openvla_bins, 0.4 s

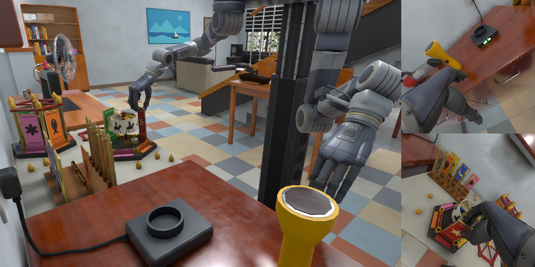R -245 -104 1000, -9 95 31, -69 17 -70, 17, tips 15 31 124, 24 63 125, 6 63 125, -10 40 66, -21 39 59. L 263 110 508, -1 93 37, 78 -23 59, 96, tips 15 12 123, 21 -106 124, 4 -106 125, -13 -107 122, -28 -104 102. Base. Camera 1181, 1 -93 -37

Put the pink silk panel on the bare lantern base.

128 118 123 128 128 128 45 128 128 128 128 128 128 128 128 128 128 128 128 128 128 128 128 128 128 128 128 128 255 128 128 128 128 128 128 128 128 128 128 128 128 128 128 128 128 128 128
